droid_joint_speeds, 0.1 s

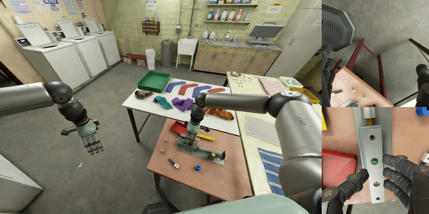R joints 86 47 -109 97 -70 -1 -13, 500 -277 999, -6 3 -100, -88 48 7, 20, tips 0 -19 144, 23 19 146, 0 19 147, -23 19 146. L joints 112 50 -119 111 -73 8 -17, 497 284 1132, 1 -1 -100, 97 26 1, 126, tips 0 76 145, 23 -74 147, 0 -74 147, -23 -74 147. Torso joints 925. Base. Camera 138 -13 1657, 72 -12 -69, -16 -99 0

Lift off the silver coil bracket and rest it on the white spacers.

[0.07, -0.06, 0.13, 0.13, -0.16, 0.03, 0.45, 0.96, 0.000, 0.000, 0.000, 0.000, 0.000, 0.000, 0.000, 0.000, 0.000, 0.000, 0.000, 0.000, 0.00, 0.01, 0.00, 0.01, 0.00, 0.00, 0.00, 0.00, 0.000, 0.000, 0.000, 0.000, 0.000, 0.000, 0.000, 0.000, 0.000, 0.000, 0.000, 0.000, 0.001, 0.000, 0.000, 0.00]
